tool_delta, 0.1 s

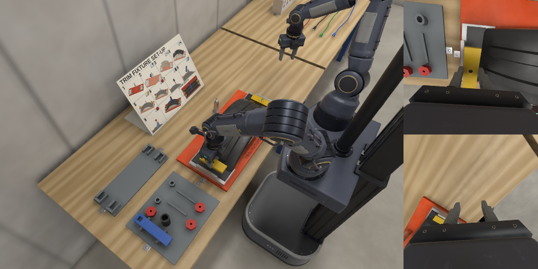R 415 874 1122, 0 100 0, 99 0 15, 50. L 39 948 572, 0 100 0, 59 0 81, 35. Base. Camera 1046, -1 80 60, 100 1 0

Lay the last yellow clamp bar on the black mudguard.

R500500500 L509500507500500499466 B500500500
